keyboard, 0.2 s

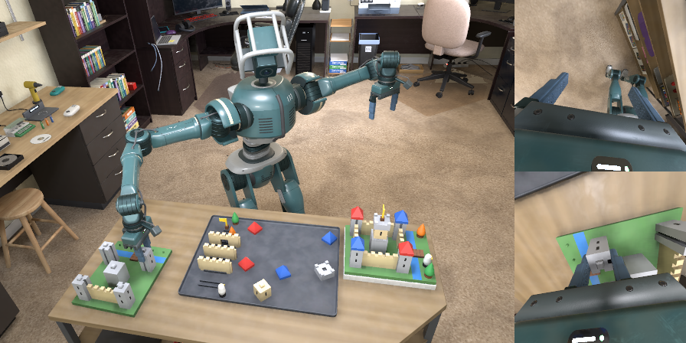R -423 918 881, 0 100 0, -25 0 -97, 35. L 460 691 1377, 1 100 0, -84 0 -55, 110. Base. Camera 1006, -3 57 82, 100 5 0

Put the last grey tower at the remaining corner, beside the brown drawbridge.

R> f5 x11
